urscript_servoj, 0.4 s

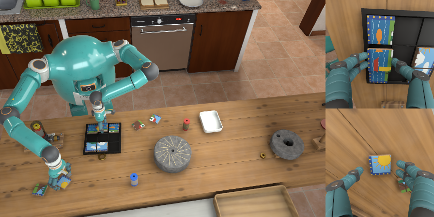R joints 99 58 -73 70 -88 88 -95, 611 -265 38, 0 -1 -100, 63 -78 0, 75, tips 0 -47 146, 12 46 147, -12 45 147. L joints 123 41 -94 116 -81 70 78, 371 3 41, 0 1 -100, 94 -33 0, 52, tips 0 35 145, 12 -34 146, -12 -34 146. Torso joints 425. Base. Camera 1357 -115 1338, -58 29 -76, 40 92 4
servoj([1.7265, 1.0196, -1.2693, 1.2278, -1.5375, 1.5319, -1.6646]) # right
rq_move(103) # right
set_thumb([0.000, -0.047, 0.146]) # right
set_index([0.012, 0.046, 0.147]) # right
set_middle([-0.012, 0.045, 0.147]) # right
servoj([2.1502, 0.7175, -1.6408, 2.0254, -1.4109, 1.2304, 1.3690]) # left
rq_move(151) # left
set_thumb([0.000, 0.035, 0.145]) # left
set_index([0.012, -0.034, 0.146]) # left
set_middle([-0.012, -0.034, 0.146]) # left
set_torso([0.425])
set_base([0.000, 0.000, 0.0000])

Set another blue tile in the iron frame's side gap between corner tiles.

servoj([2.1351, 0.7146, -1.6521, 2.0270, -1.4317, 1.2200, 1.3734]) # left
rq_move(180) # left
set_thumb([0.000, 0.026, 0.144]) # left
set_index([0.012, -0.027, 0.146]) # left
set_middle([-0.012, -0.027, 0.146]) # left
